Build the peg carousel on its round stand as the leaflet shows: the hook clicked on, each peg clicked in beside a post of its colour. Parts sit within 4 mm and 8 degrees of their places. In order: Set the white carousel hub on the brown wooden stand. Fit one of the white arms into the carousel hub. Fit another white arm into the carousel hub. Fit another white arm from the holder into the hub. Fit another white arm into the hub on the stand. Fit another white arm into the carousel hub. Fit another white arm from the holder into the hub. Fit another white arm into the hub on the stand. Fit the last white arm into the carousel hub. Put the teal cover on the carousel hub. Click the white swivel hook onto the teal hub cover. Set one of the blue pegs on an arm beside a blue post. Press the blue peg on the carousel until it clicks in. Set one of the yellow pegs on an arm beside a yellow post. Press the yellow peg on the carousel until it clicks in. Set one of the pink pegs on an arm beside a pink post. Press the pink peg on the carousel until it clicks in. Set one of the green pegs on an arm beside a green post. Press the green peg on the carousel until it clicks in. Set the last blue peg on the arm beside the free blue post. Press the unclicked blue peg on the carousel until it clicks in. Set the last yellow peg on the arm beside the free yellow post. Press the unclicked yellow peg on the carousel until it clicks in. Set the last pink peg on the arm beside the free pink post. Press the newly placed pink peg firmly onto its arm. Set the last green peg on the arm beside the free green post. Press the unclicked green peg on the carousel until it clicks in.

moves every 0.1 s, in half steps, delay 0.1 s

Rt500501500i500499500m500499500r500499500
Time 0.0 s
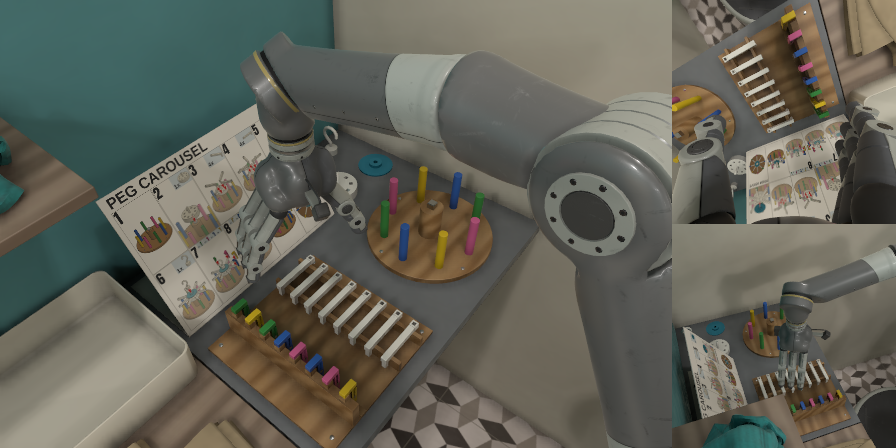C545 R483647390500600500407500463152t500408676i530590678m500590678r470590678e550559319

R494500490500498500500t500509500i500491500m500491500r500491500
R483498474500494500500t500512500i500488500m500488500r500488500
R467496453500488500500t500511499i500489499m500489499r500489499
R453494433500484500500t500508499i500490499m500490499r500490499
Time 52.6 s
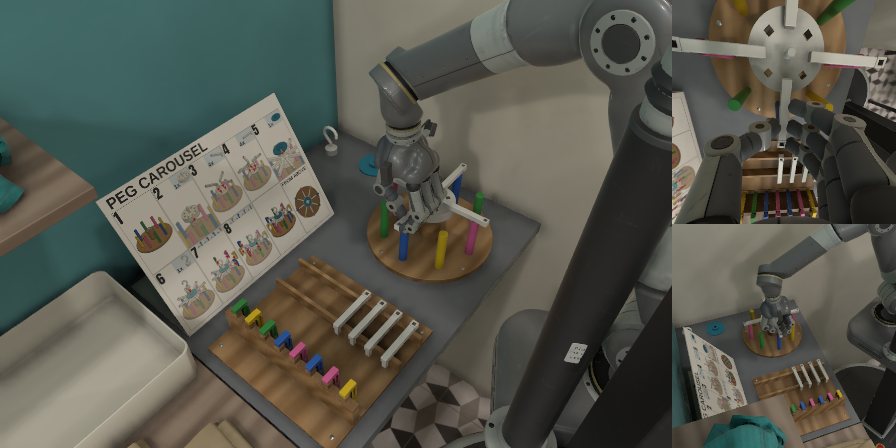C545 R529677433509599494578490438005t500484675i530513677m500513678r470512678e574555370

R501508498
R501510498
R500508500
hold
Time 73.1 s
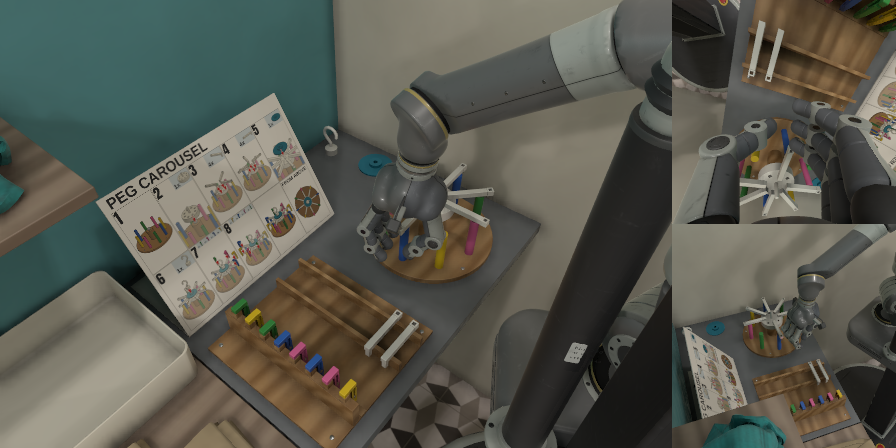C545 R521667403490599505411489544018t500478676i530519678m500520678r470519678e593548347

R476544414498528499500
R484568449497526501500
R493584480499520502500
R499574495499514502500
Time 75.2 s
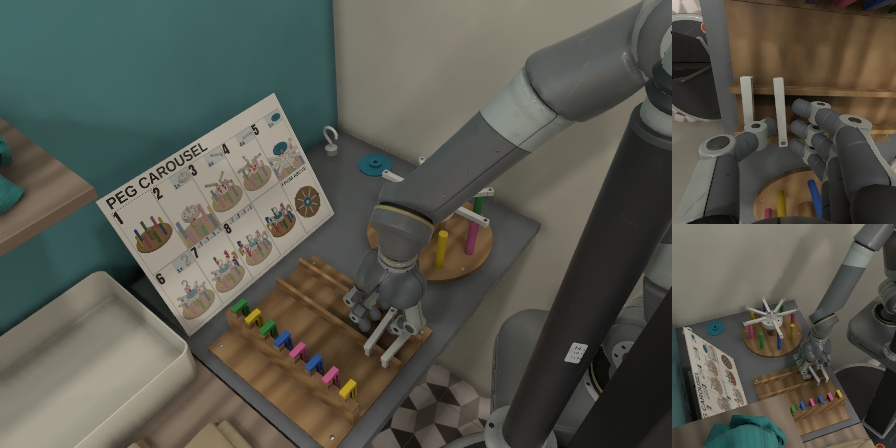C545 R516697388492599507424490564018t500478676i530519678m500520678r470519678e579552362

Ri500496500m500495500r500496500
Rt500505500i500496500m500495500r500496500
Rt500499500i500496500m500499500r500496500
R502496501t500505498i500498499m500497499r500498499
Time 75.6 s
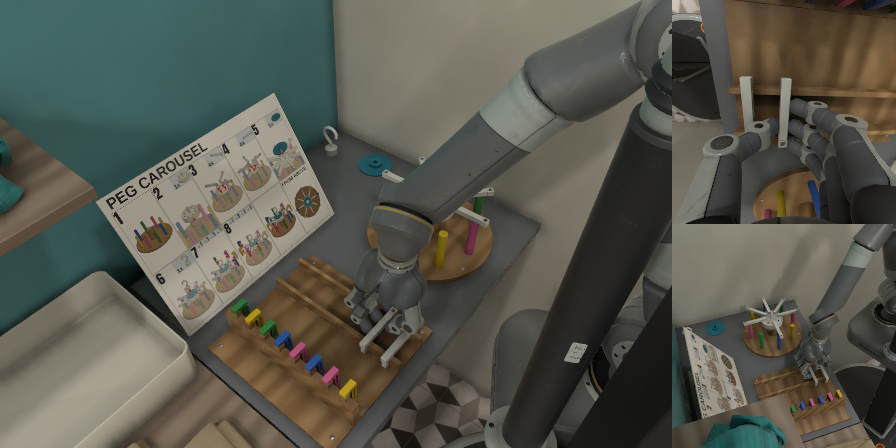C545 R516698388492599507424490564009t500482676i530515678m500515678r470516678e579552362

R503482499t500517492i500492497m500491496r500492497
R501462498500506500500t500529485i500487494m500485493r500487494
R500434500497532501500t500531483i500484493m500483493r500485493
R501416503496560500500m500483493r500484493
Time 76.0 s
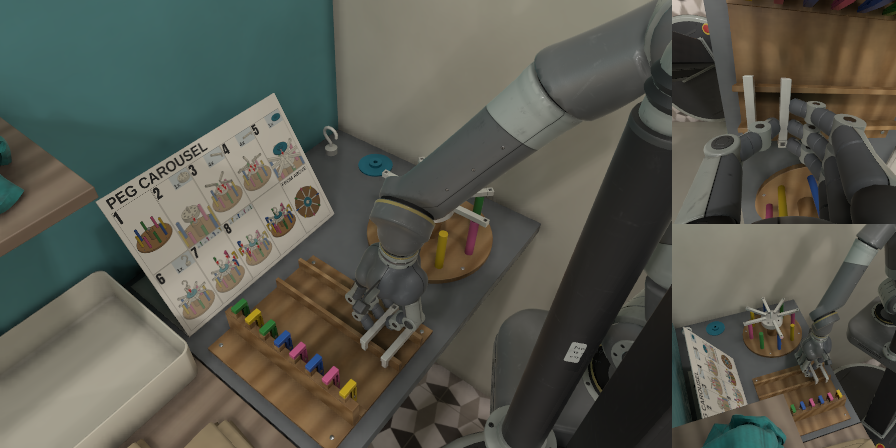C545 R516693388492599507425490565006t500484675i530514678m500514678r470514678e582550359

R506412510494580499500
R512418519492588498500
R520430533493592496500t500529484
R529446545495594497500
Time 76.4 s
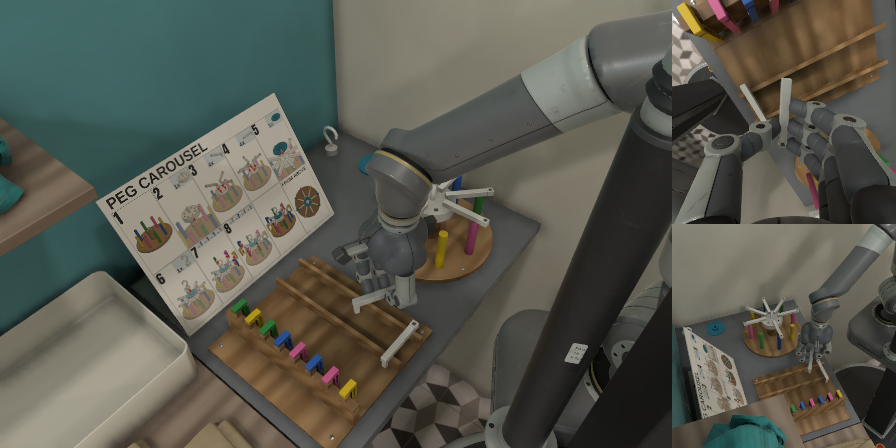C545 R517675390496600506470493595005t500485675i530514678m500514678r470514677e590548348

R540464558498594496500
R550478569499592495500
R557490577499588495500
R558496583500588496500
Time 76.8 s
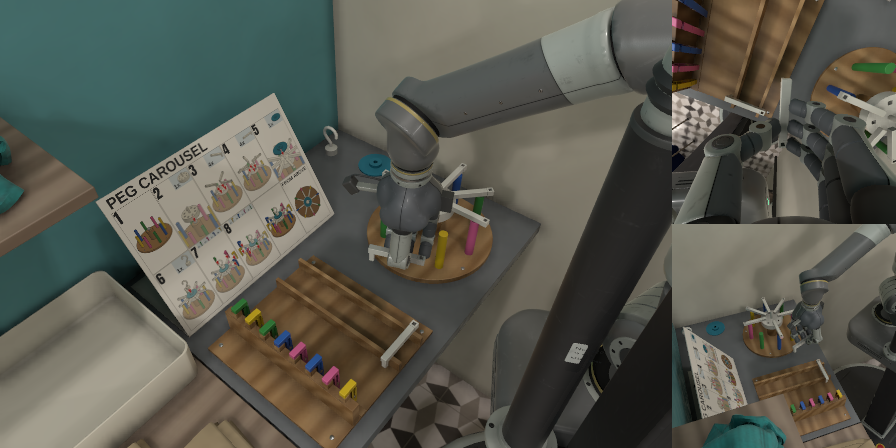C545 R526666402502600504540496591005t500485675i530514678m500514678r470514677e592548347

R560498584503588495500
R559502581504586493500
R554510573506582494500
R544518560506574494500
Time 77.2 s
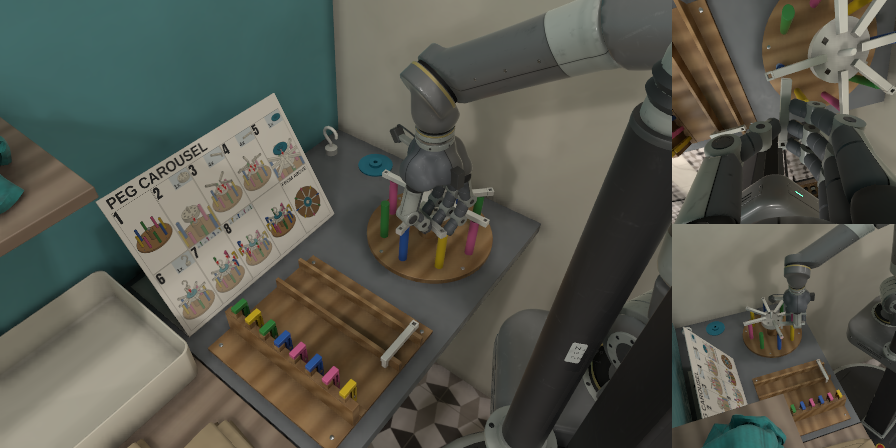C545 R539666420507600501588493546005t500485675i530514678m500514678r470514677e591548354

R523528532505548496500
R506532510504522498500
R500522500503506499500
hold
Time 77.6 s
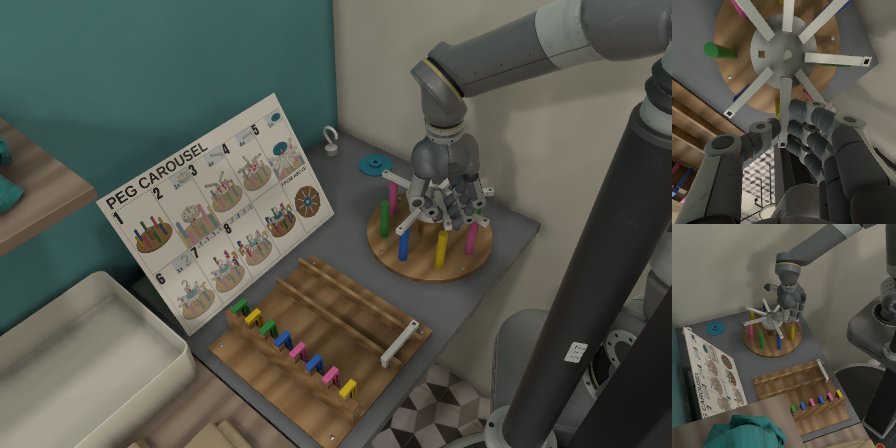C545 R545671428511599500599489509005t500485675i530514678m500514678r470514677e589550362

hold
hold
hold
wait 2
R500502500501500498500
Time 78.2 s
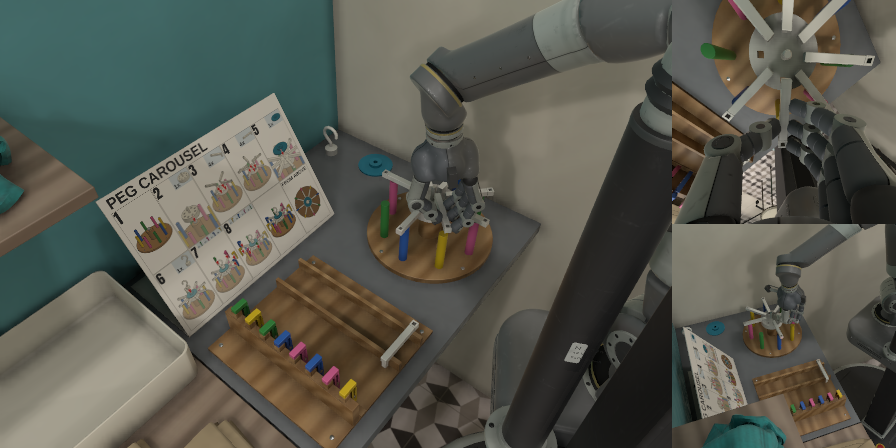C545 R545672428510599501599490509005t500485675i530514678m500514678r470514677e589550362

R498506499502500497500
R498510499502500497500
R500512500
R501510498501500498500
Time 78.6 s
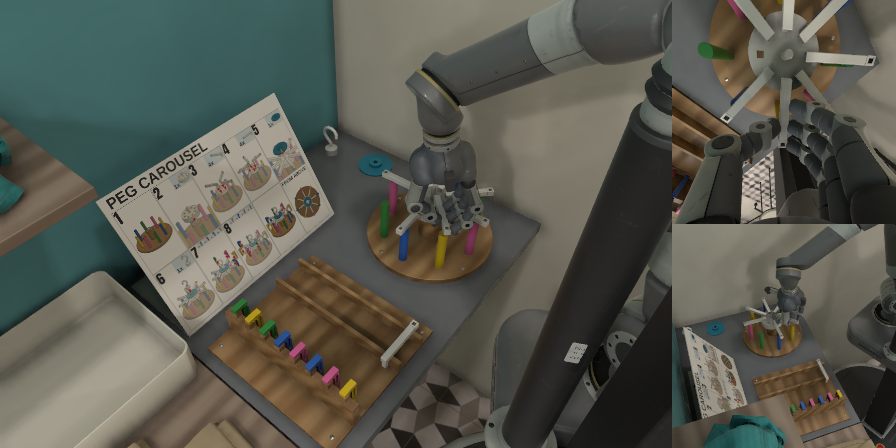C545 R545674428512599502599487509005t500485675i530514678m500514678r470514677e588550362

R500510500
R500510500
R502510501
R502510501
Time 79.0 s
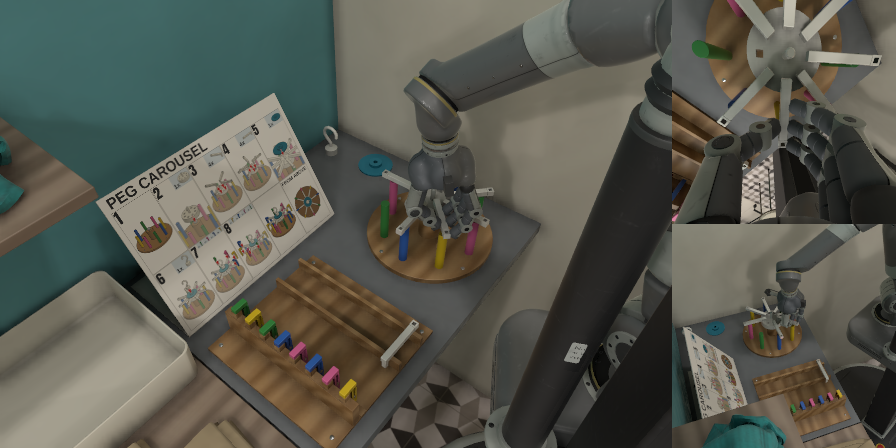C545 R545676428513599502599487509005t500485675i530514678m500514678r470514677e587551364

R500510500
R500510500
R500510500
R500508500
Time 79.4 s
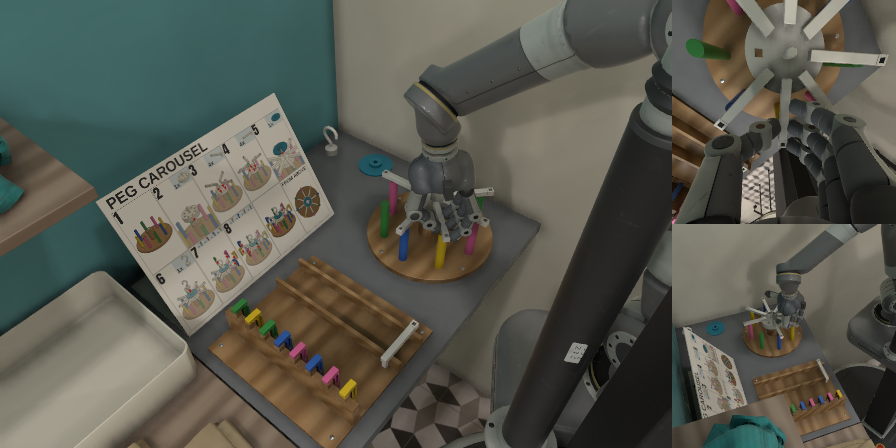C545 R545678428513599502599487509005t500485675i530514678m500514678r470514677e587551365

R500504500
Rt500528485i500483492
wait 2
Rt500515494i500491497m500491497r500492497
R500498500t500501500i500500501m500499500r500499500
Rt500499500i500502500m500501500r500501500
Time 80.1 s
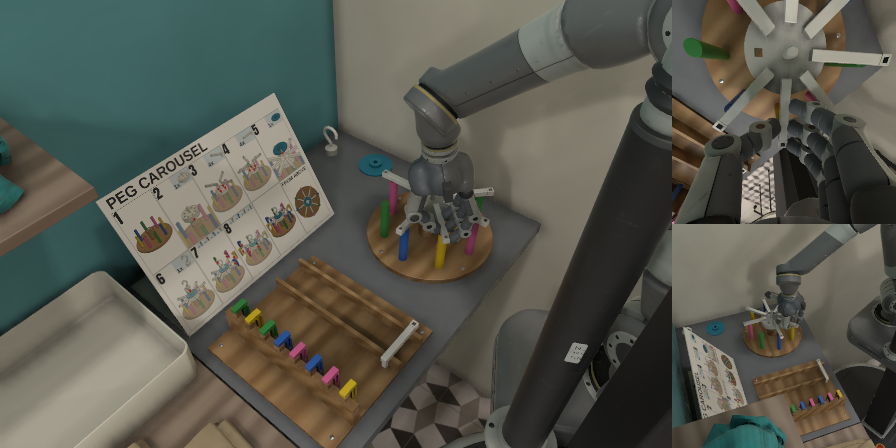C545 R545679428513599502599487509006t500484675i530514677m500514678r470514677e586551366

R500496500500498500500t500498500i500503500m500503500r500503500
R500480500500494500500t500498499
R499464495497484501500
R488464470494454503500r500501500
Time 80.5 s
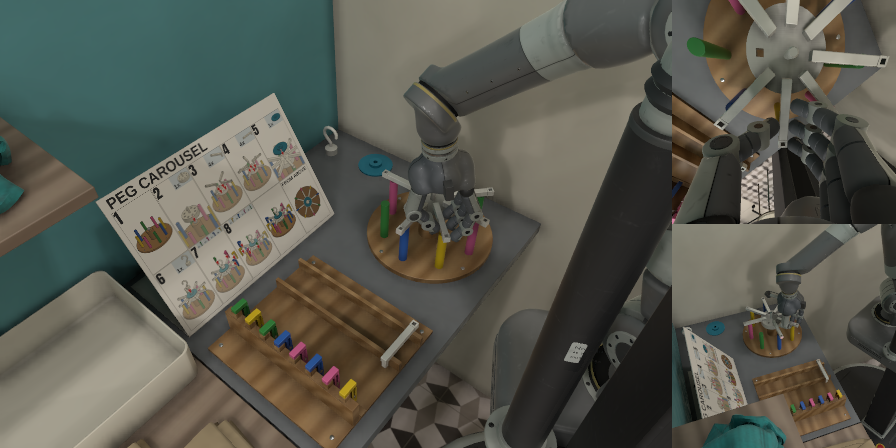C545 R545677428513599503599487511011t500482675i530517678m500516678r470517678e587551364

R475474444493424505500t500499500i500502500m500502500r500502500
R465488422494408506500t500498501
R460496410494400506500t500498501m500502500
R459500407495400504500t500498501
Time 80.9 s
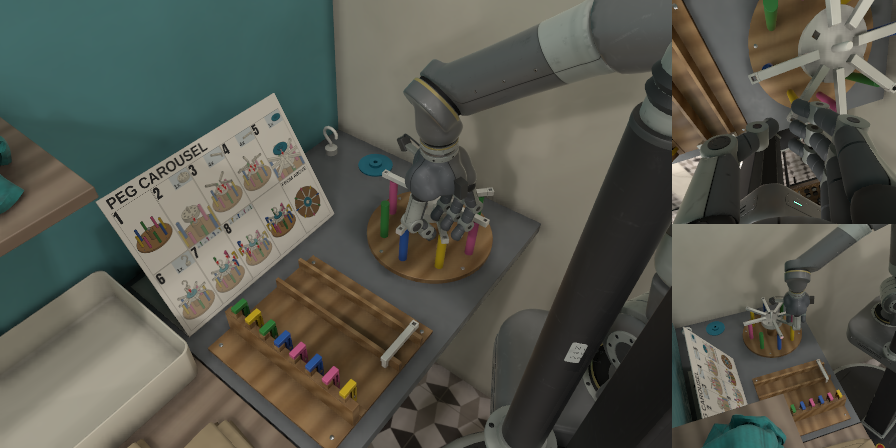C545 R540671417508600504581491558014t500481675i530518678m500518678r470519678e591548354

R459500407495400504500
R459500407497400505500
R460504410500400504500
R464514419501402503500
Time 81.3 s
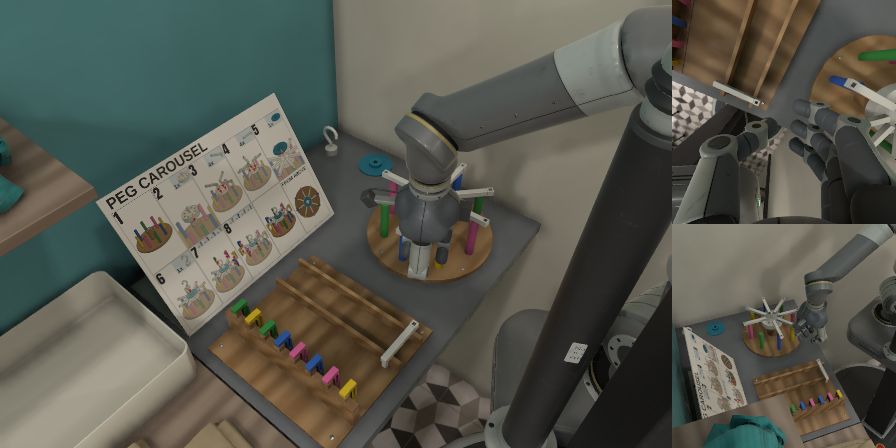C545 R531671397501600506517494598017t500479676i530519678m500519678r470519678e595547343

R470526432501402503500
R480550458502404504500
R491568481505414503500
R499564495503442502500
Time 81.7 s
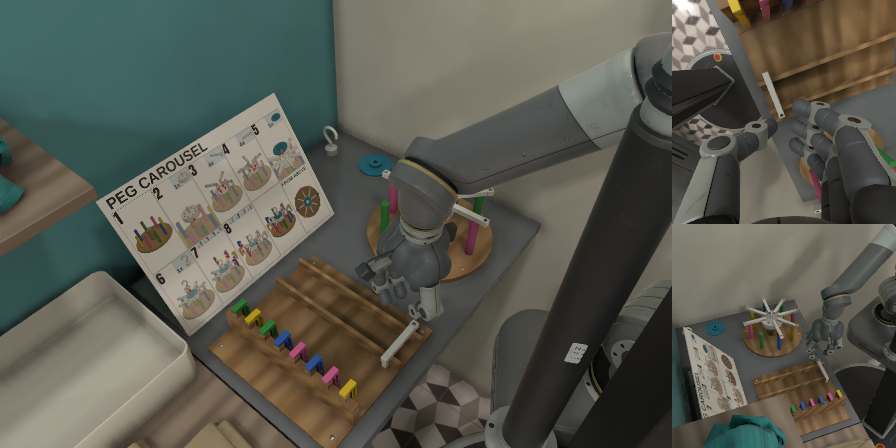C545 R524678382495600507446492583017t500479676i530519678m500519678r470519678e595547340

R501548498501472503500
R501526498501490503500
hold
R500500500500500500500
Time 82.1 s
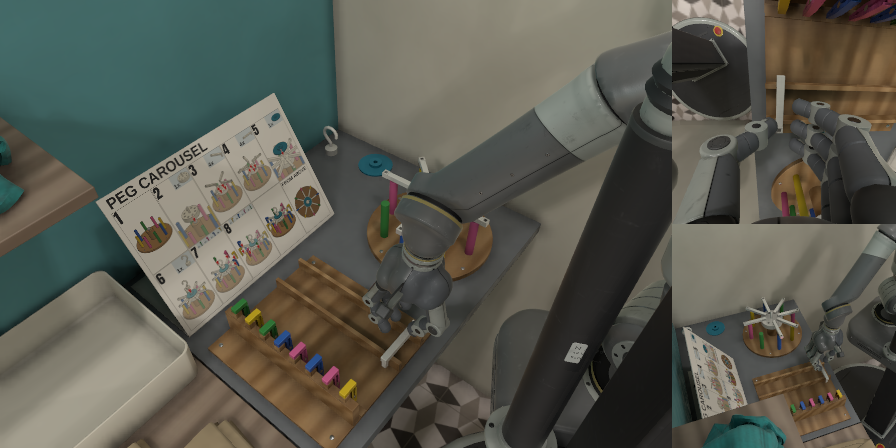C545 R524688381492599507424489564017t500479676i530519678m500519678r470519678e590548347

hold
R501502503
R502512501
R504526498
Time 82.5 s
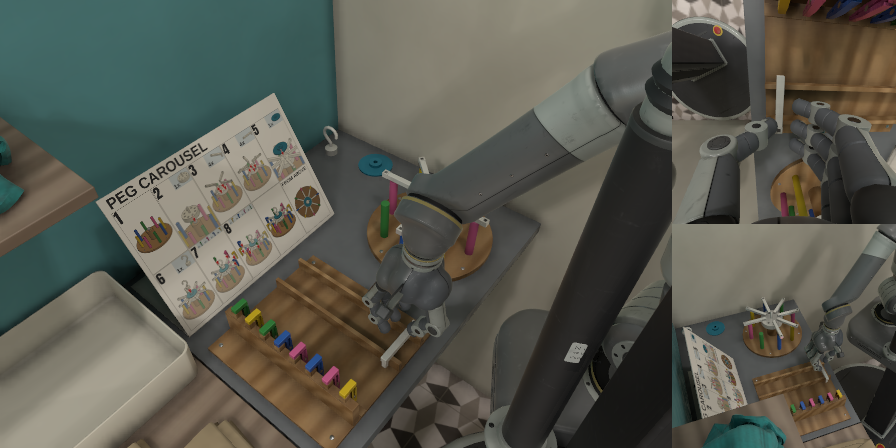C545 R524689381492599507424489564017t500479676i530519678m500519678r470519678e590548347

R504532498
R504530498
R502524497
R500518500
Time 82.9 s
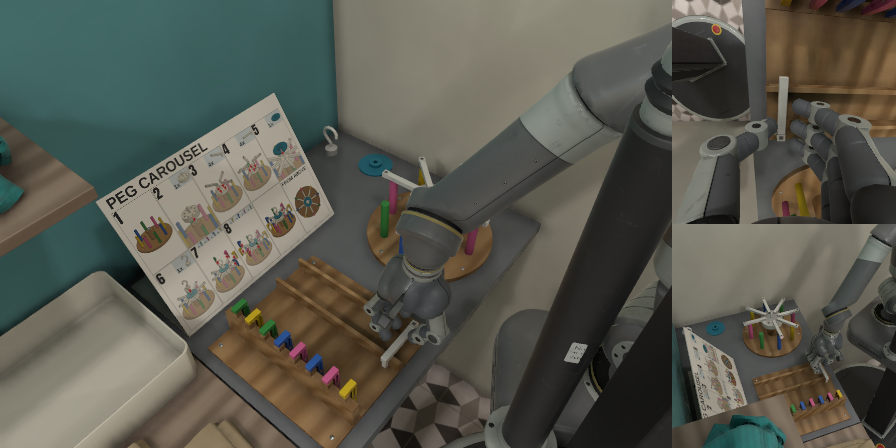C545 R524695381492599507424490564017t500479676i530519678m500519678r470519678e586549352

hold
R500502500
hold
hold
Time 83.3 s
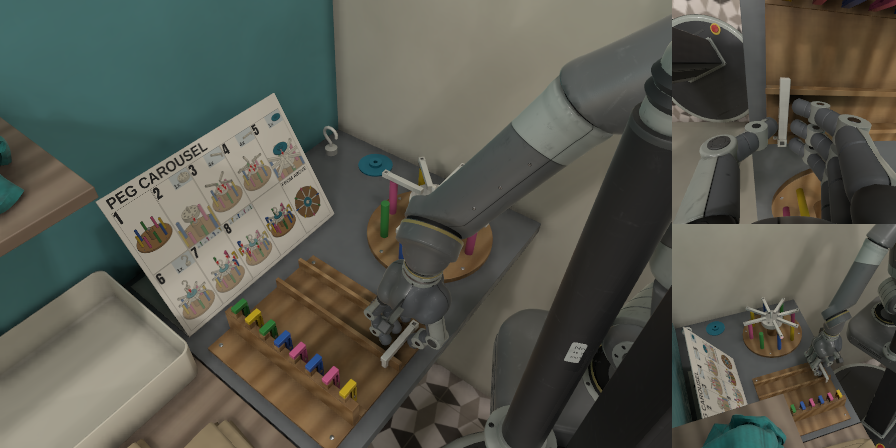C545 R524697381492599507424489564017t500479676i530519678m500519678r470519678e585549354

Rt500504500i500496500m500495500r500497500
R502502501t500505500i500495500r500496500
Rt500505500i500495500m500494500r500496500
Rt500505500i500495500m500494500r500496500
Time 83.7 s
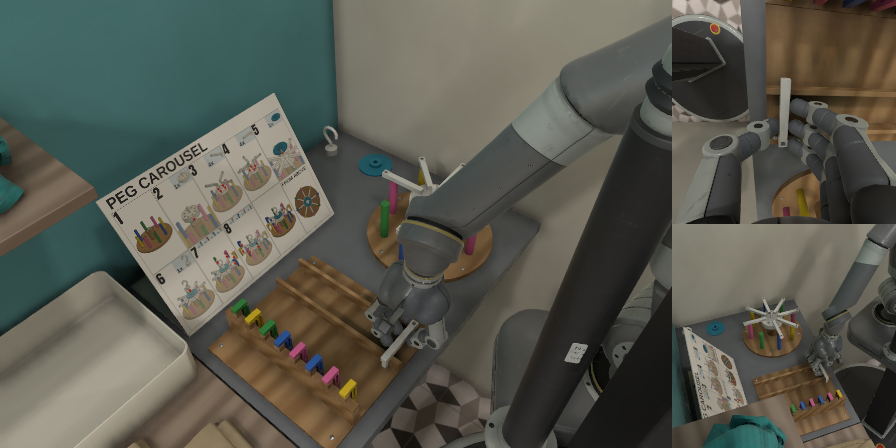C545 R525698381492599507424489564010t500482676i530516678m500516678r470516678e585549354

Rt500501500i500499500m500499500r500501500
R500498500t500512495i500494497m500494497r500495498
R500482500t500523488i500488494m500487494r500488495
R500460500500496500500t500532482i500484493m500482492r500483493
R500440500499478497500t500530483
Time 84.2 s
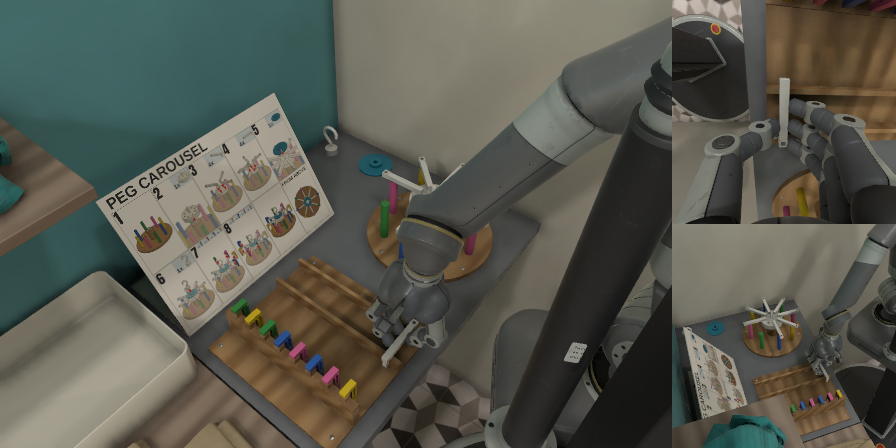C545 R524696381492599507424489564006t500484676i530513678m500514678r470515678e586549353

R500426500500458496500i500484493m500482492r500483493
R499422506500446496500
R498424515499438495500e532498473
R498430527499434495500
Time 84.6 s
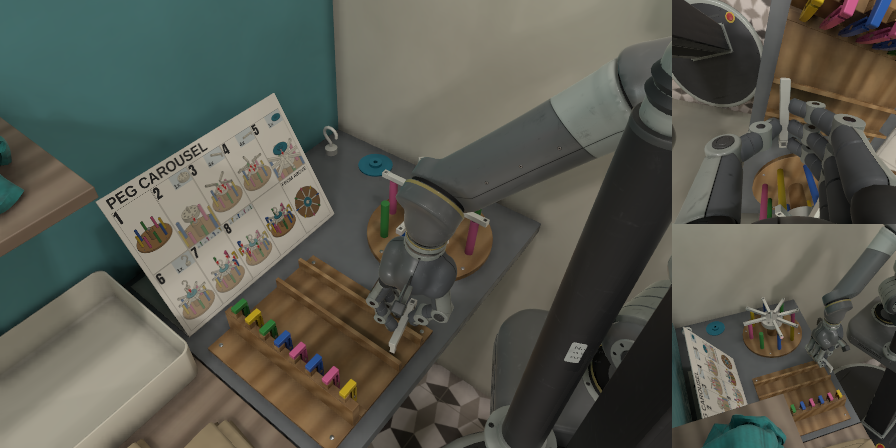C545 R525681381492600505409491541005t500485675i530513677m500514678r470515678e595547341

R496442542499434495500
R497454556499432495500
R496466567499432495500
R496480583499432497500
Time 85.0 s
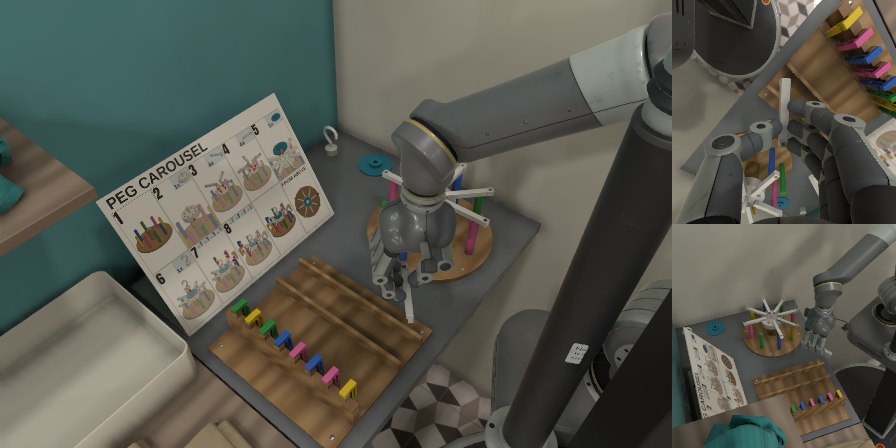C545 R524668390494600501401494492005t500486674i530513677m500514678r470515677e597547341

R495492592499430497500
R496498602499428497500
R494500605498428499500
R496500606497428501500
